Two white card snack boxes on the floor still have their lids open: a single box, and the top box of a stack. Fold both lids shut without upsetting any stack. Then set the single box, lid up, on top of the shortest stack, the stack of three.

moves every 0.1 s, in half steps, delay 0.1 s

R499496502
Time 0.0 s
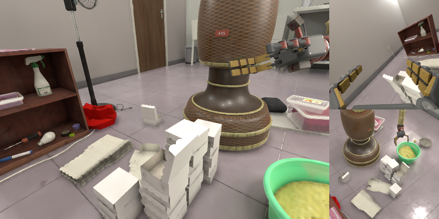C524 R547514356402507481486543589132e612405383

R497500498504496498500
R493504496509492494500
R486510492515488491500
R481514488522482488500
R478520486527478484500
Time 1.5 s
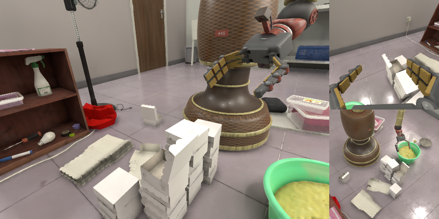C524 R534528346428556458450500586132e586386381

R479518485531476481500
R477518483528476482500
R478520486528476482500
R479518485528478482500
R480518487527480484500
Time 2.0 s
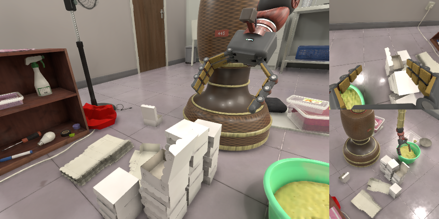C524 R529535341447576463432488572132e570379383

R483514489521482485500
R487510494516486489500
R493502496509492494500
hold
hold
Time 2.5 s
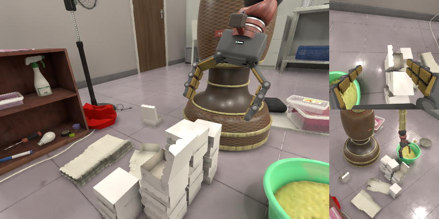C524 R525538339458585469423484561132e561377385

hold
R499496502
hold
R498494503
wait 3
R486512489
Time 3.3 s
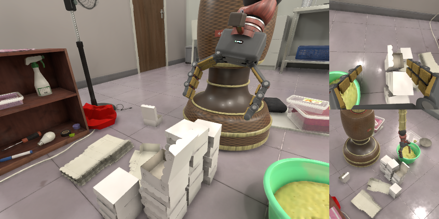C524 R525538339458585469423484562132e561376385

R468530475
R446552469
R432562474
R410560505
R392548541
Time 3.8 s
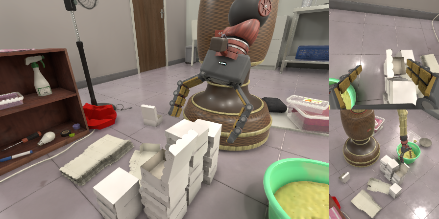C524 R514550333458586470423484562132e554388384

R382536575
R387530587
R400536584
R418546571
R441558553
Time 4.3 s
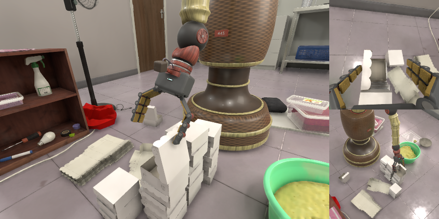C524 R487560351459586469422485561132e532398394

R459562536
R477558521
R488546511
R496524502
R499506502
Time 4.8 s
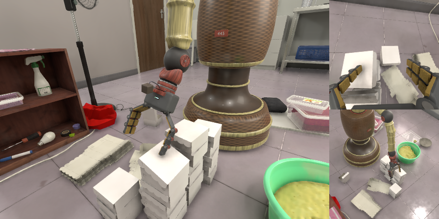C524 R479575358459586469423485562132e523413400

hold
hold
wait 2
R502498501
R503498499
hold
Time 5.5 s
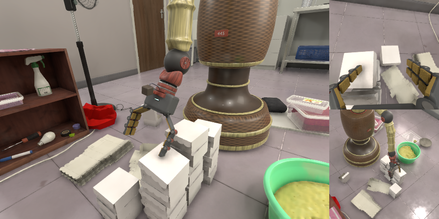C524 R479576358458586469423485562132e524414400

hold
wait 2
R501502503
R501506503
R502508501
R498506499
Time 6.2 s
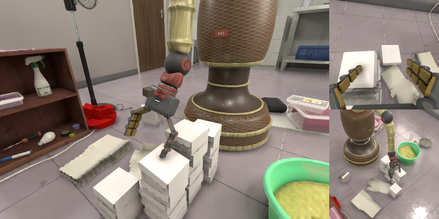C524 R479577358458586469423485562132e524416400

R500506500
R499506502
R502506501
R500504500
R502502501
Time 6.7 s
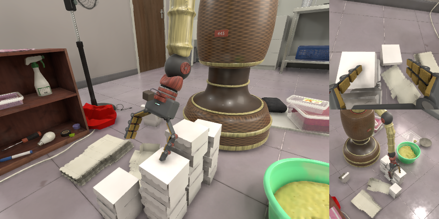C524 R479580357458586469423485562132e524418401

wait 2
R499496502
R499500502
R499504502
R501508503
R500496500
